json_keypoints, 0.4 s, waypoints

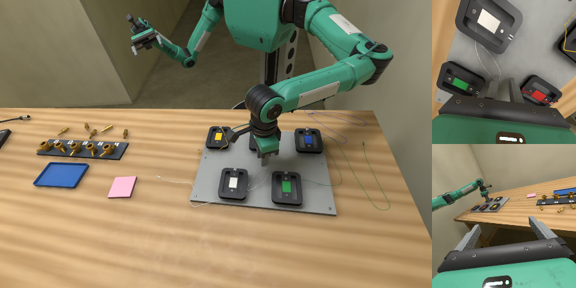R 574 -229 185, 39 91 -16, 90 -41 -14, 110. L 665 481 51, 0 1 -100, -54 -84 -1, 23. Camera 1005 723 586, -40 -55 -74, -71 70 -13
{"right": {"points": [527.0, -338.2, 204.2, 515.2, -202.5, 194.7, 632.3, -256.0, 176.1]}, "left": {"points": [664.9, 479.5, 171.4, 653.6, 462.5, 51.2, 677.0, 498.8, 51.6]}}

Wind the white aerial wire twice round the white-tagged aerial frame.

{"right": {"points": [527.2, -338.1, 203.7, 515.4, -202.5, 194.4, 632.4, -255.9, 175.6]}, "left": {"points": [665.5, 478.6, 178.4, 654.3, 461.7, 58.2, 677.8, 498.0, 58.7]}}
